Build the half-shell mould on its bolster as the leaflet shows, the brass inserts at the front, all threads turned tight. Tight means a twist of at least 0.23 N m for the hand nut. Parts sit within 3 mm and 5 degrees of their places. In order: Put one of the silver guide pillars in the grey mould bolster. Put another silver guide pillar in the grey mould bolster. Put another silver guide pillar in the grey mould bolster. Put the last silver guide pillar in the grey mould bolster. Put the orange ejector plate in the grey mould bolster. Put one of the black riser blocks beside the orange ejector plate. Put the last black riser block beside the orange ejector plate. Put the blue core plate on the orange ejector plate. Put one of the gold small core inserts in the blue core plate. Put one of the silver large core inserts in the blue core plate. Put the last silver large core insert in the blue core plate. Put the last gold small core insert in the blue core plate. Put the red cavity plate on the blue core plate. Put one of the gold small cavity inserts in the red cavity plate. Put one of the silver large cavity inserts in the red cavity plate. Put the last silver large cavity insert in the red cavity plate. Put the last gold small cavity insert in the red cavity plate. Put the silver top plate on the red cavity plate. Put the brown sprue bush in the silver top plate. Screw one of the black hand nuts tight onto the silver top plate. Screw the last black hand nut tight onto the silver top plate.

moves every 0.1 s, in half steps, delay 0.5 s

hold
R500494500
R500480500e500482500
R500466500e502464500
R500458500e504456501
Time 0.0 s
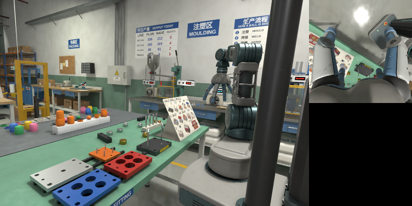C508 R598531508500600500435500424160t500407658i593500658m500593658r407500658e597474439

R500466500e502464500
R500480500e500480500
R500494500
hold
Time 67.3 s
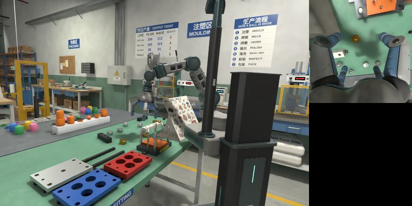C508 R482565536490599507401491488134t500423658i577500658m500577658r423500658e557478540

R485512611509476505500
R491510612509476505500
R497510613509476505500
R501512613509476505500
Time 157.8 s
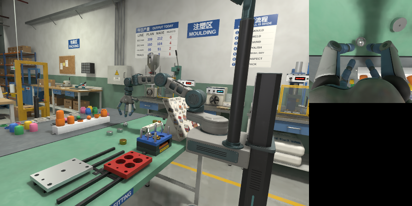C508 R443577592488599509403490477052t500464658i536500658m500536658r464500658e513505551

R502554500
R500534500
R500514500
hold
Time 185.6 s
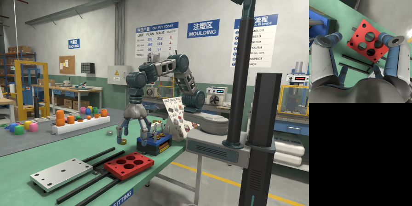C508 R480572440500600500421500438155t500413657i587500657m500587658r412500658e528484486

Rm500501500
hold
hold
hold
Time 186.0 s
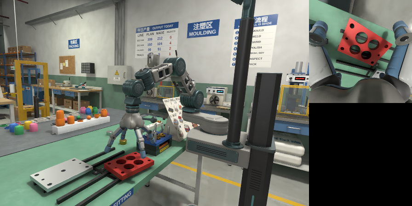C508 R478582430501600500414501449160t500389645i611500646m500611646r389500646e523489479

hold
R500512500
R500526500
R500548500
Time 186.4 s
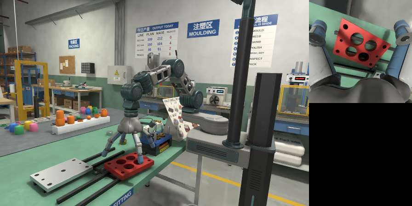C508 R478583430500600500413500451160t500388646i611500645m500612646r389500645e523490478

R500562500
R500556502
R500538502500500502500
R500518502
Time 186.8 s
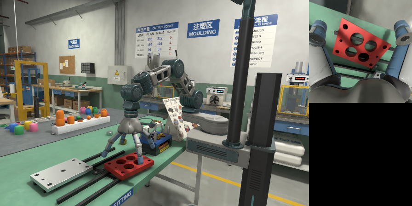C508 R478586430500600500413500451160t500388646i611500645m500612646r389500645e522491477

hold
R500500500
hold
hold
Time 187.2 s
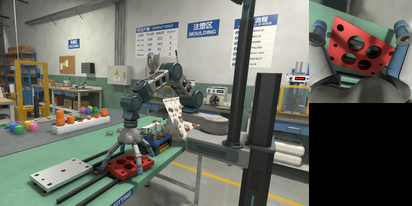C508 R478597430500600500413500451160t500388646i611500645m500612646r389500645e520495475

hold
Rt500507505i494500505m500493505r506500505
Rt500513509i488500509m500487509r512500509
Rt500513508m500487508
Rt500503502i487500508m500495504r512500508
Rt500498498i487500505m500500499r513500505
Ri487500503r513500503
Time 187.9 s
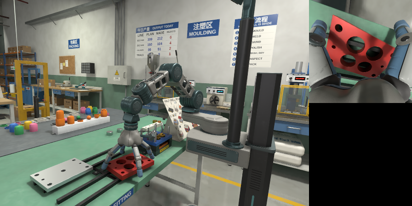C508 R478597430500600500413500451160t500392648i609500648m500609648r391500647e520495475

Ri490500501r512500501
Ri487500500r513500500
Ri488500500m500501500r512500500
Ri488500500r512500500
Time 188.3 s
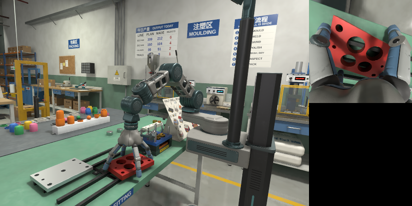C508 R478597430500600500413500451160t500394650i596500656m500606650r404500656e520495475

Ri488500500m500501500r512500500
Ri499500500m500498501r501500500
Rt500508504i485500502m500485507r515500502
Rt500517507i470500501m500472511r529500501
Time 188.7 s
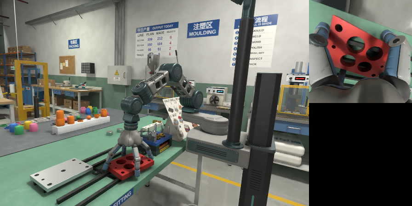C508 R478597430500600500413500451160t500393649i580500657m500607649r420500657e520495475

R500498500t500523509i459500499m500462512r541500499
R500488500r540500498
R500472500i460500498
R501442504500500500500
R504418511i461500498m500470509r539500497e522470526
R508406524500498500500t500516505i462500495m500472506r538500495
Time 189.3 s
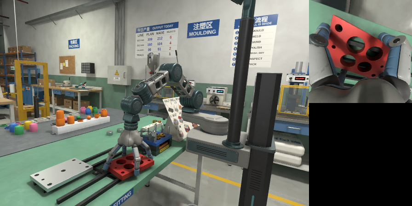C508 R478597430500600500413500450160t500397651i575500658m500604651r425500658e520495475

R513410534500494500500t500531502i480500493m500463497r520500493
R517420549500494498500t500501499i526500501m500510496r473500502
R514450539500496498500t500504497m500507495
Rt500503497i526500503m500506496r474500503
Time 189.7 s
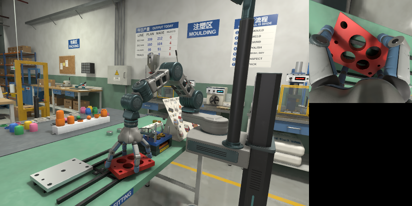C508 R478590430500600500413500450150t500412657i555500659m500581659r446500659e523491478

Rt500509499i513500500m500498498r487500500
R500500498500500500500
R500498502t500499501i509500501m500503501r491500500
Rt500490502i521500500m500511502r475500499
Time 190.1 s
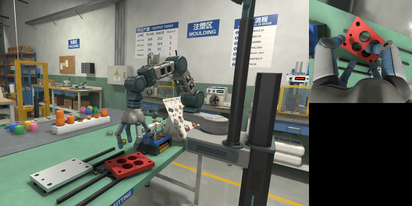C508 R481571439500600499415499448121t500426659i551500657m500567660r449500658e529483487

Rt500483502i543500492m500521502r460500494
Rt500477500i545500487m500524500r451500484
Rt500484499i539500482m500519498r466500486
Rt500489498i524500485r480500488
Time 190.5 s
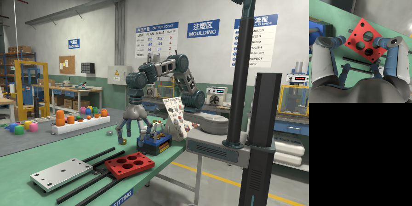C508 R481571439500600499415499447111t500435658i565500657m500565658r436500658e530482487

Rr489500491
Rr493500494
Rt500501500m500498500
R500500500500504500500t500505500i501500499m500496500
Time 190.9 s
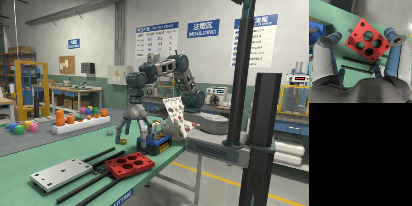C508 R481571439500600499415499447159t500411659i611500648m500589659r387500647e530482487

R500502498500508500500m500496500
R499506496500516500500t500504499m500497499
R497510493500524500500t500503501i499500501m500493502
R497512491500532500500t500500499i501500500m500499500
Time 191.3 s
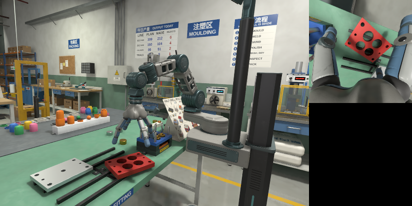C508 R481571439500600499415499447160t500407658i623500639m500593658r377500639e530482487

R498514490500536500500
R496514489500538500500t500499499
R496514489500538500500
R496514489500538500500
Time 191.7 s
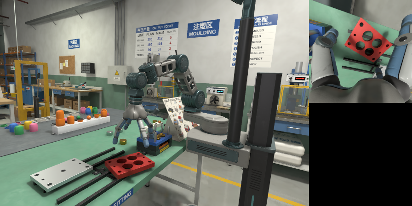C508 R481572438500600499411499455156t500412658i624500638m500588658r376500638e529483486

R498514490500538500500
R496514489500538500500
R496514489500538500500
R496514489500538500500
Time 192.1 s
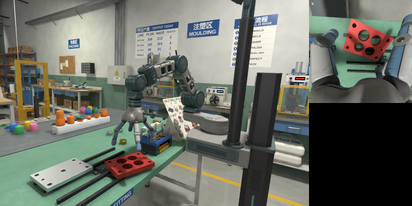C508 R480575436500600500402500483156t500412657i625500638m500587658r376500638e527484484

R498514490500538500500
R498514490500538500500
R496514489500538500500
R496514489500536500500
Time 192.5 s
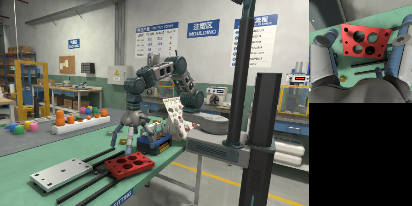C508 R479578434500600500401500511156t500412657i625500638m500587658r376500638e526486482

R497512491498532500500e495516493
R497508493498524500500
R498506498500516500500
R499502496500508500500
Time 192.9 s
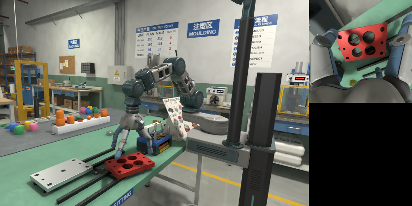C508 R478581431500600501407500538156t500412657i625500638m500587658r376500638e524488479

R500502498
hold
hold
hold
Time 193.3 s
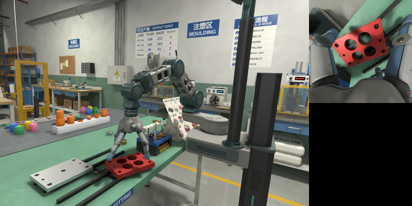C508 R477583430500600500416500554156t500412657i625500638m500587658r376500638e523490478

R502512500
R502526502
R502548502500500502500
R500560500
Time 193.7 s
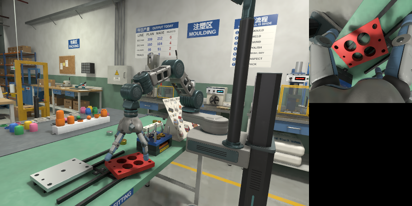C508 R477584430500600500417500555156t500412657i625500638m500587658r376500638e523490478

R502554500
R500538500
R500518502
hold
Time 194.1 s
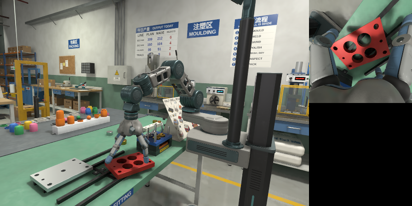C508 R478591430500600500417500555156t500412657i625500638m500587658r376500638e522492477

hold
hold
hold
Rt500507501m500495500
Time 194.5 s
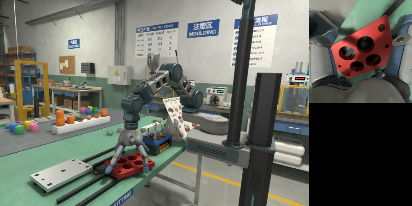C508 R478597430500600500417500555156t500412657i625500638m500587658r376500638e521495475

Rt500513501m500489500
Rt500513500
Rt500511499m500490499
R500500500t500498500m500490500
Rt500504501i499500501m500494501
Rt500515501i497500503m500480502r503500503
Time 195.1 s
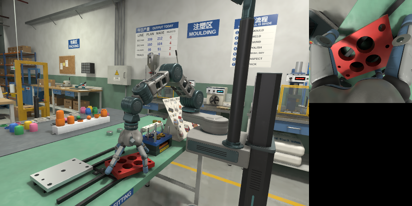C508 R478597430500600500417500555140t500421658i625500638m500580658r376500638e521495475

Rt500527500i493500506m500468500r506500505
Rt500528500i493500506m500462499r507500506
Rt500528499i493500506m500459497r507500506
Ri493500505r507500505
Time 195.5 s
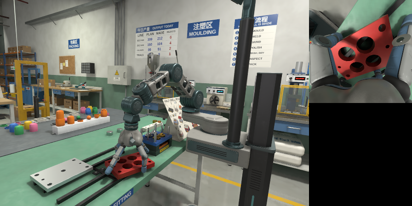C508 R478597430500600500417500555134t500422657i624500638m500575657r376500638e521495475

Ri493500505r507500505
Ri493500505r507500505
Ri493500505r507500505
Rt500525501i500500499r500500499
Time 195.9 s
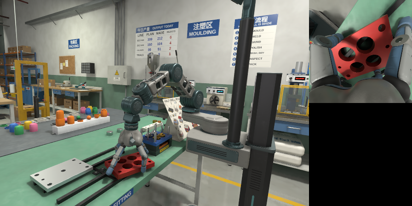C508 R478597430499600500417500555130t500427657i617500645m500575658r384500645e521495475

Ri503500497r496500497
Rr496500497
Rt500525500i500500499r501500500
Ri498500501m500460498r502500501
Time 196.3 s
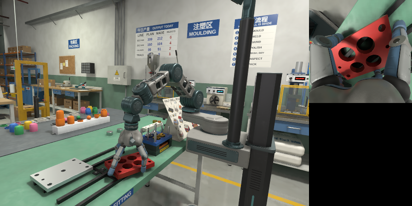C508 R478597430499600500417500555130t500427657i609500650m500575658r391500650e521495475

Rr502500501
hold
hold
hold
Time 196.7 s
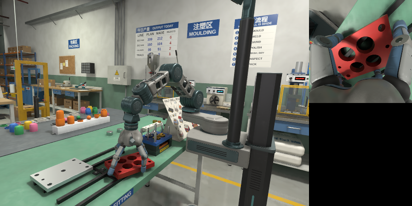C508 R478597430500600500417500555130t500426657i609500649m500575658r390500649e521495475

hold
R500492500
R500484500
R500478500
R500474500
R500480498
R500482498
R502488500
hold
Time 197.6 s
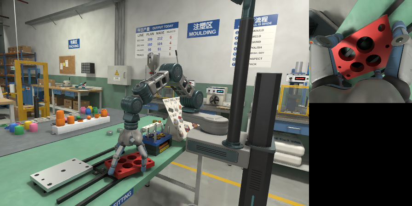C508 R478596430500600500417500555130t500426657i609500649m500575658r390500649e521495476

hold
hold
R500482500
R500468500
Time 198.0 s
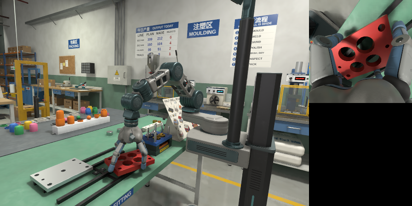C508 R478593430500600500417500555130t500426657i609500649m500575658r390500649e522493476

R502444502
R503424507
R505410519500496500500
R509408532500494500500
R512416550500492500500
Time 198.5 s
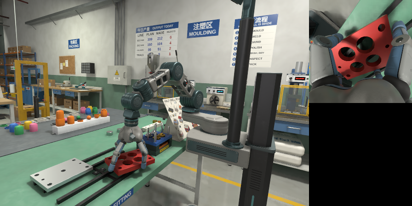C508 R478592430500600500417500555130t500426657i609500649m500575658r390500649e522492477

R516426565500490500500
R522442582502486498500
R524458593502484498500
R527474601500484500500e550480566
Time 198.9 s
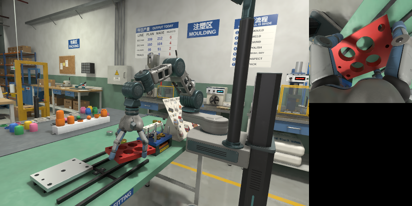C508 R478577432499600500416500554130t500426657i609500649m500575658r390500649e526485482

R526484605500484500500e554482567
R528490608500482500500
R527492603500482500500
R524492595502484498500
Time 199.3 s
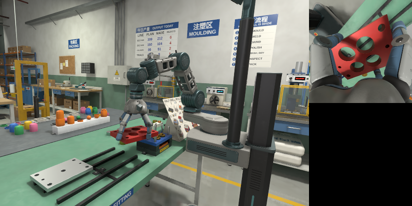C508 R482564447500600500411500546130t500426657i609500649m500575658r390500649e535477495

R522492582502486498500
R514498555
R507504531500496500500
hold
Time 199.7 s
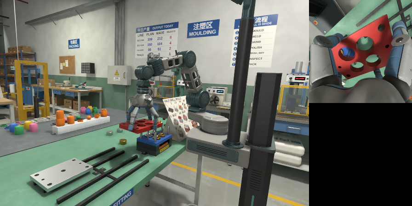C508 R488562471499600499406499533130t500426657i609500649m500575658r390500649e546473508

R502498502
hold
hold
R500494500
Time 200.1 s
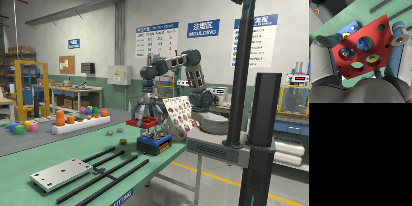C508 R492562484500600500404500526129t500426657i609500649m500575658r390500649e552471514

hold
hold
R511494506
R526496514
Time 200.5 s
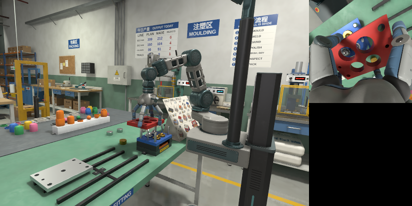C508 R492563484500600500403500526129t500426657i609500649m500575658r390500649e552471514

R547498525
R560498532
R552498528
R537498520500502500500
R517502509
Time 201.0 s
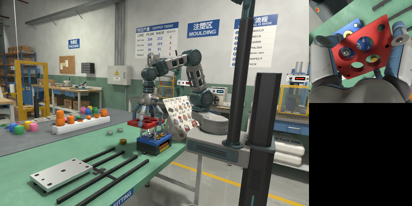C508 R494563485500600500403500526129t500426657i609500649m500575658r390500649e554470515

R506508503
R500510500
R500512500
hold
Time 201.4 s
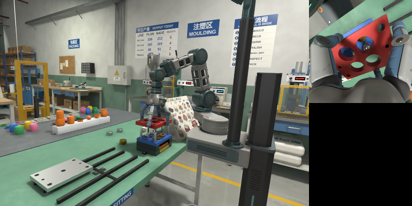C508 R504564491499600500404499527129t500426657i609500649m500575658r390500649e564468519

hold
hold
hold
hold
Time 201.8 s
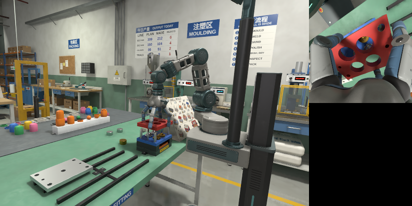C508 R505567491499600500404499527129t500426657i609500649m500575658r390500649e563468519

R500506500
R500518500
R500534500
R500542500
R500544502
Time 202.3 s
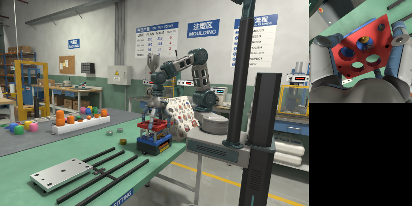C508 R505567491499600500404499527129t500426657i609500649m500575658r390500649e563468519

R500542502
R500530502
R500522502
hold
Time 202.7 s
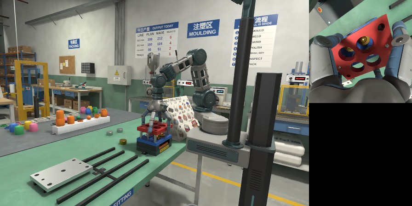C508 R505574491500600500404500527129t500426657i609500649m500574658r390500649e560469517

hold
hold
R500500500t500519501m500470500
Rt500506501m500490501
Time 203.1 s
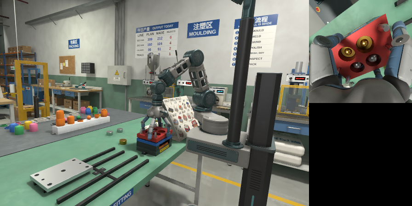C508 R505582491500600500404500527129t500426657i609500649m500574658r390500649e556471515

Rt500499500m500501500
Rt500497500m500503500
Rt500496500m500505500
Rt500490500i507500495m500510500r493500495
Ri511500493m500507500r490500493
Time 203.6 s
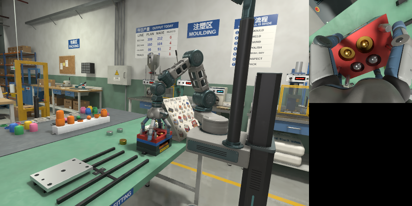C508 R505583491499600500404499527131t500425657i609500649m500575658r390500649e555472515

Rt500496500i511500492r490500493
R502498502i508500494r492500494
R502490502i505500496r494500495
R500478500
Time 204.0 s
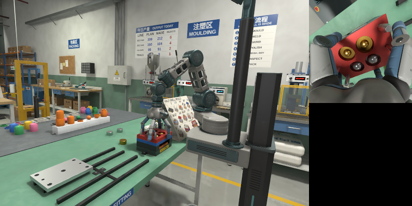C508 R505583491499600500404499527147t500417657i612500647m500583658r388500647e555471515

R500458498
R500440500i501500499
R500430500
R500430500
